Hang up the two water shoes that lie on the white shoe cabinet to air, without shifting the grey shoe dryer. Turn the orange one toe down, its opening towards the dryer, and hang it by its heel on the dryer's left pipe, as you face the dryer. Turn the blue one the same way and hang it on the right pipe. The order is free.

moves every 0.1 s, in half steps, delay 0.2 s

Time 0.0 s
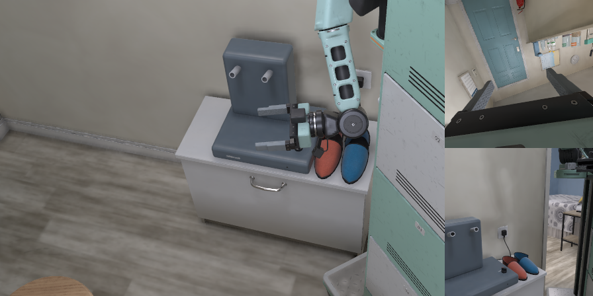C548 R481767500401507509491498400110e537696547

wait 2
R500508504505500496500
R500522512512500491500
R497538524521498485500
R498554534530498478500
R499568548538498472500e502494508
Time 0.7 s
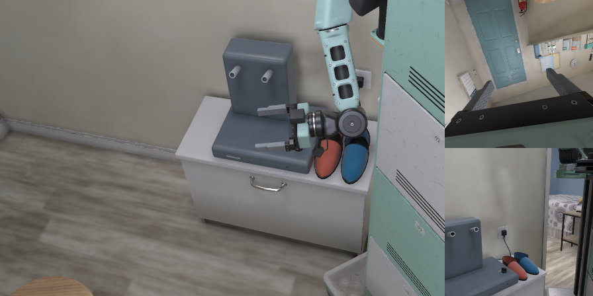C548 R481770501401510509491503400110e537696548

R503584560544496466500e501496505
R510596576551494459500e502496508
R519606591555492452500e502500513
R530612605559490445500e503496518
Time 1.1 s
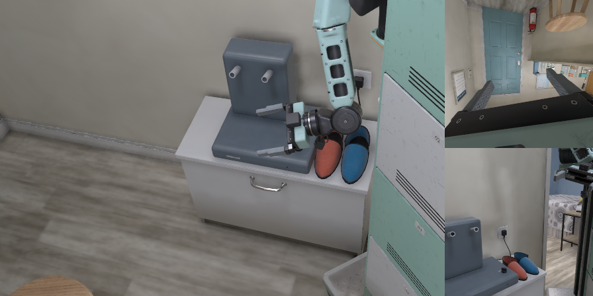C548 R481784511404526511497530405110e538696549

R543616622559488438500e505494519
R559614634558486432500e504494521
R576610647555484426500e505492522
R595602652550482423500e505492522
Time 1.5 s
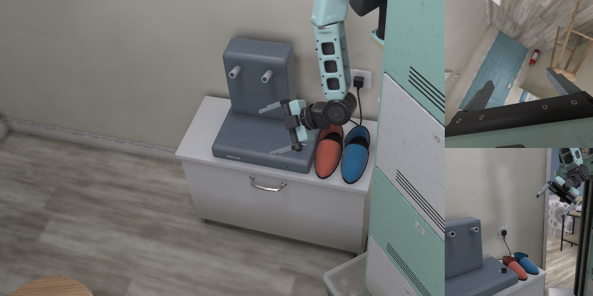C548 R487805532418553520520561423110e538696552

R613592653543482418500e505492522
R627576648534480418500e507492523
R639560641522480418500e507490523
R647542627511480420500e510488522
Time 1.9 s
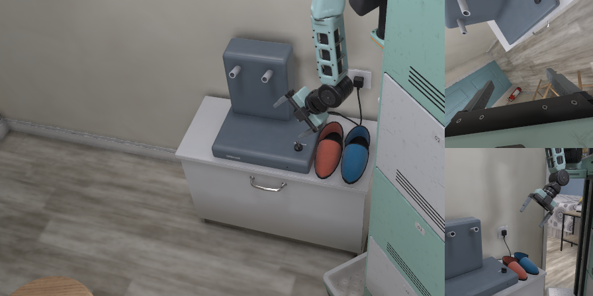C548 R502822557444576532555563446110e538694556

R651526613499482425500e510488522
R651514594489484430500e510490522
R643504580478490440500e508492526
R628498562471498452500e506498532
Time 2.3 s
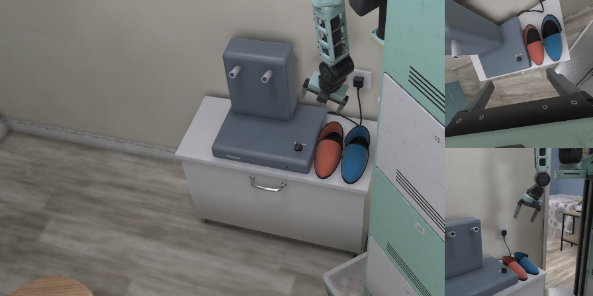C548 R533832584488593534589525462110e540693561

R611492549465504465500
R587486534461504479500e506502532
R570482527460504489500e506502532
R550478521462504500500e508500533
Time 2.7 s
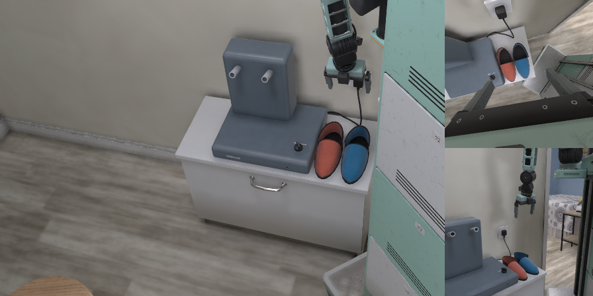C548 R556832596516598515592491462110e542691568

R535476519467502508500e508502529
R521474520470500515500e508498526
R511472521474500519500e508500526
R504472521480500521500e509500524
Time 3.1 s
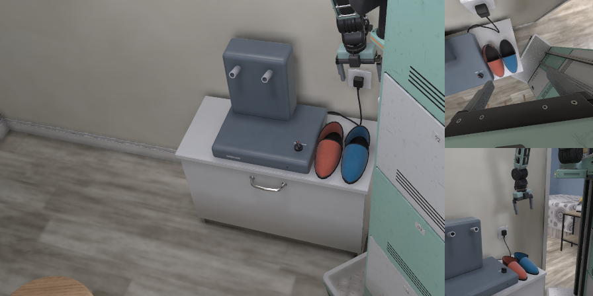C548 R565828601515598491592483464110e543691574

R499474521486500522500e506500520
R495476520489500522500e507498519
R493480519493500519500e506500518
R491484518497502517500e505502515
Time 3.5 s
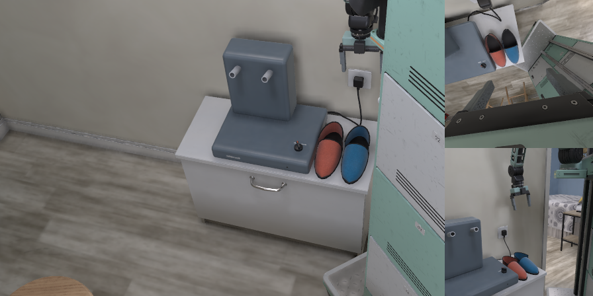C548 R565823605502598479594491466110e545691579

R493490515500502512500e503502511
R496494510e503502507
Re501502503
hold
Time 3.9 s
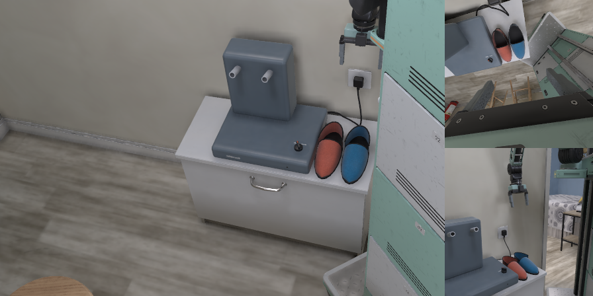C548 R564820608492597477594500465110e546691582

hold
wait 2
R499498497499500502500
hold
hold
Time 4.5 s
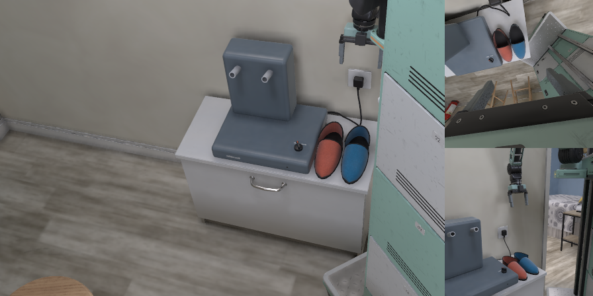C548 R564820609492597477594500465110e546691582

hold
R501502498
R501510498e500512496
R501524498e500526496
R501538498e500540496
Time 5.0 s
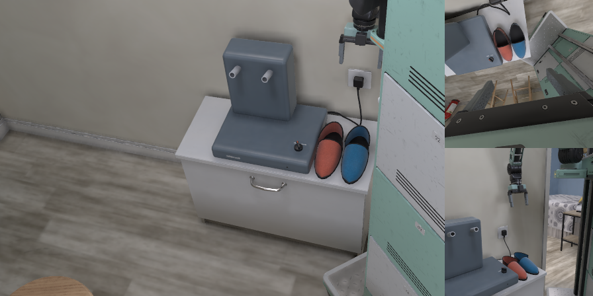C548 R564820608491597477594500465110e546691582

R501548498e500548500
R501560498e498558503
R501562498e497560505
R501558498e498558503
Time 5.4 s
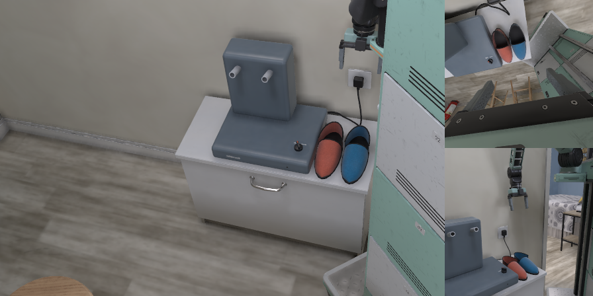C548 R564827608491597477594500465110e546698582

R499550497e498552499
R499548497e498548499
R501544498e501546498
R501548498e500548500
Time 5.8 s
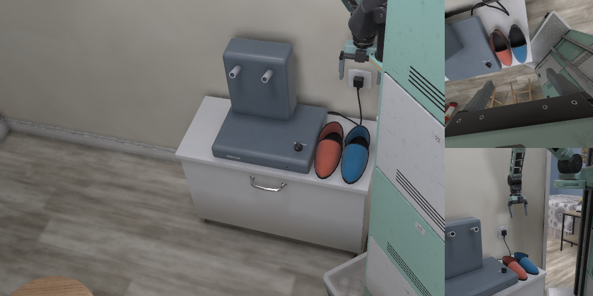C548 R564837608491597477594500465110e546709583

R501548498e500548500
R501548498e500548500
R500548500e500548500
R501548498e501548498
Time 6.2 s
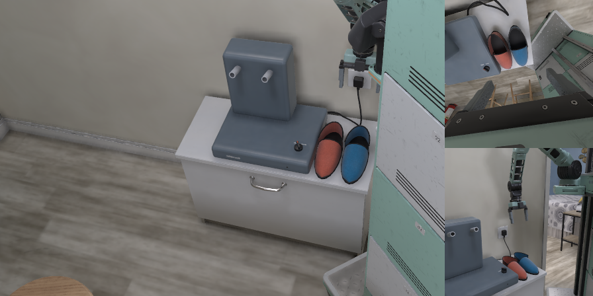C548 R564848608491597477594500465110e546719583

R499548497e501548498
R501548498e501550498
R500544500e500546496
R500538500e502540492
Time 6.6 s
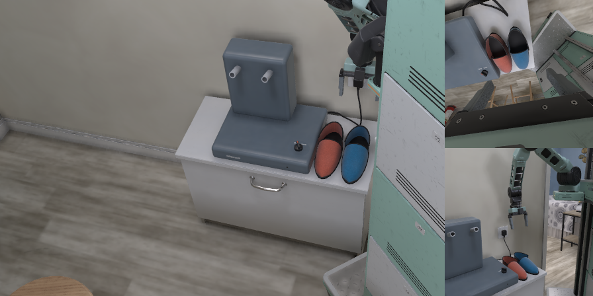C548 R564857608491597477594500465110e546728583

R499524497e502524492
hold
hold
hold
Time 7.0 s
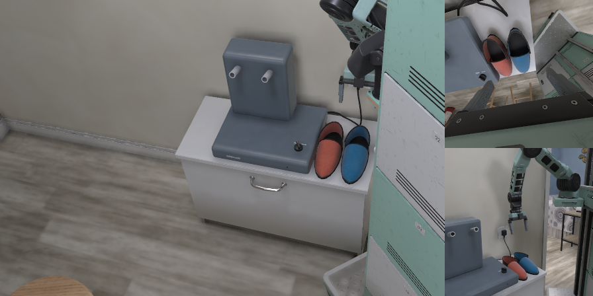C548 R564865608491597477594500465110e546736582

hold
hold
R505532508500500500491
R509564515500500500482
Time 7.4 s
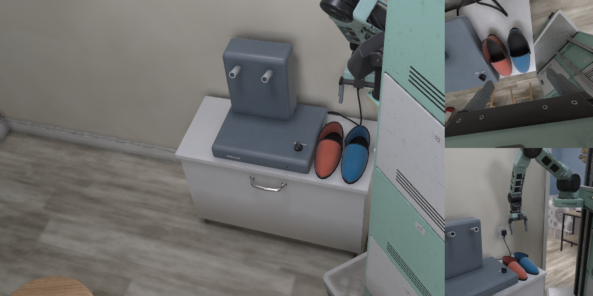C548 R564865608491597477594500465110e546736582

R514586520
R513586517500498500500e480584544
R513586517
R511586516
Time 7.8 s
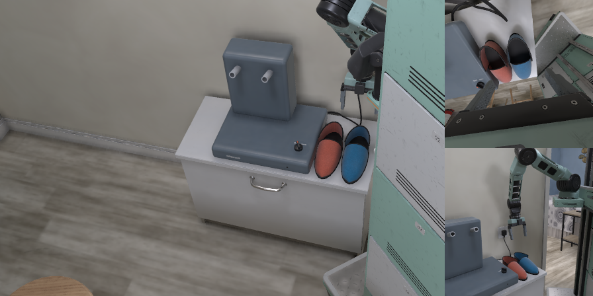C548 R565876611491597476594500465092e544745588

R510580518
R509572515e497572531
R509554512
R506534506
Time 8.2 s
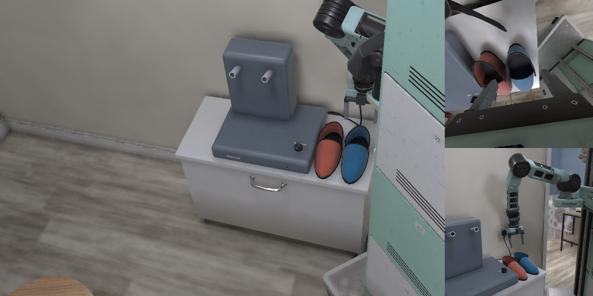C548 R567891614492597476594500466092e542761596

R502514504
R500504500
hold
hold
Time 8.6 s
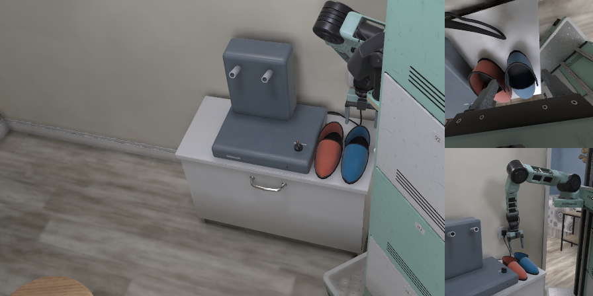C548 R568899616492597476594500466092e542769600

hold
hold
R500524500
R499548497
